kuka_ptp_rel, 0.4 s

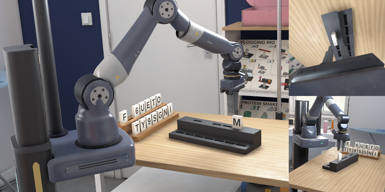R joints -3 51 67 0 62 62, 607 30 945, 0 0 -100, -85 -52 0, 26. Torso joints 544. Base. Camera -296 -1511 1472, 32 91 -25, 93 -35 -7

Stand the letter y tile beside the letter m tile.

PTP_REL {A1 -8.70, A2 -7.40, A3 13.72, A4 -0.16, A5 -6.40, A6 -14.43}
